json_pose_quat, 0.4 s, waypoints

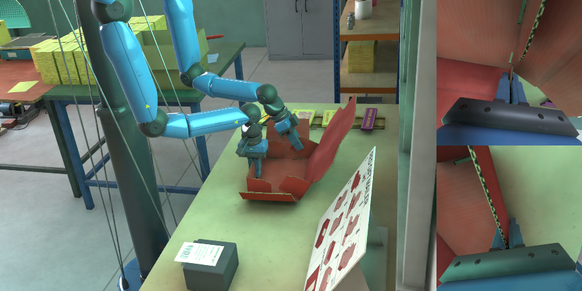R 365 1 20, 0 1 -100, -100 -1 0, 8. L 494 133 60, 45 3 -89, -6 100 0, 8. Base. Camera 819 -1398 925, -34 82 -47, 94 32 -12
{"right": {"position": [0.365, 0.001, 0.020], "rotation": [0.001, -0.709, 0.705, 0.002], "gripper": 0.008}, "left": {"position": [0.494, 0.133, 0.060], "rotation": [0.234, -0.030, 0.972, 0.008], "gripper": 0.008}, "base": [0.000, 0.000, 0.000]}

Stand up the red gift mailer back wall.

{"right": {"position": [0.366, 0.001, 0.017], "rotation": [0.000, -0.706, 0.708, 0.002]}, "left": {"position": [0.478, 0.132, 0.048], "rotation": [0.228, -0.025, 0.973, 0.008], "gripper": 0.007}}
